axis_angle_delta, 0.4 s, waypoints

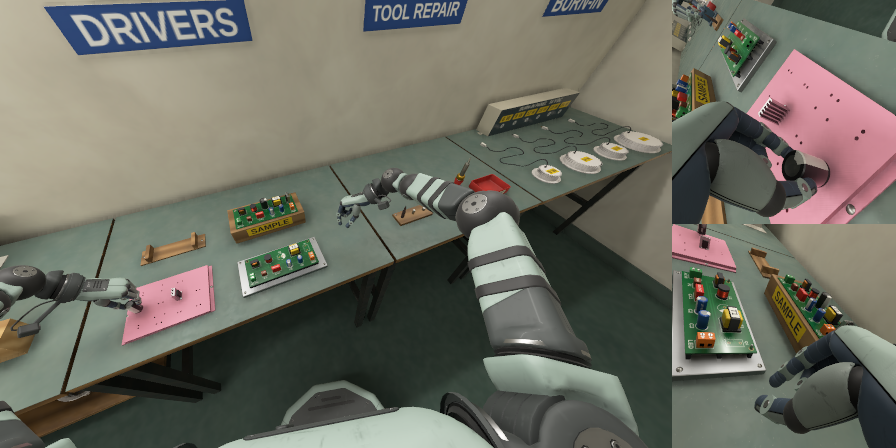R 599 -106 107, -32 30 -90, 48 87 12, 4, tips 13 27 104, 13 51 106, 6 37 62, -9 34 55. L 444 502 52, 1 0 -100, -24 97 0, 11, tips 13 -21 104, 13 -53 106, 5 -37 57, -8 -34 51. Base. Camera 133 -9 651, 65 -10 -76, -14 -99 0

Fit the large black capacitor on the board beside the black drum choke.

right position: 0.0 0.0 0.0; gripper: 0.4; thumb: 0.0 0.0 0.0; index: 0.0 0.0 0.0; middle: 0.0 -0.1 0.0; ring: 0.0 0.0 0.0
left position: 1.5 -5.0 3.7; rotation: -0.01 0.01 1.00 11.5; gripper: 0.0; thumb: 0.1 -1.2 -0.3; index: 0.2 1.1 -0.3; middle: 0.0 0.0 -0.3; ring: 0.0 0.0 -0.2
base: 0.0 0.0 0.0
